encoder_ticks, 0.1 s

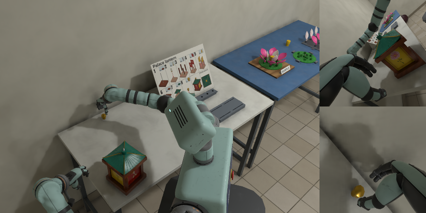R joints 55 53 -28 58 59 -76 61, 663 -471 60, 0 0 -100, 86 -50 0, 50, tips 13 8 104, 18 70 106, 4 71 105. L joints 56 26 -13 87 128 -113 -14, 506 59 176, -5 -33 -94, 14 93 -34, 40, tips 13 -13 104, 18 -65 105, 4 -65 105. Torso joints 219. Base. Camera 46 637 1167, 19 -73 -66, -97 -26 2
2674,2647,1731,2708,2723,1188,2741,50,13,8,104,18,70,106,4,71,105,2680,2343,1901,3039,3502,763,1893,40,13,-13,104,18,-65,105,4,-65,105,219,0,0,2048

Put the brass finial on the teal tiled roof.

2675,2645,1730,2712,2721,1185,2747,50,13,8,104,18,70,106,4,71,105,2679,2344,1902,3037,3503,762,1891,40,13,-13,104,18,-66,105,4,-65,105,219,0,0,2048
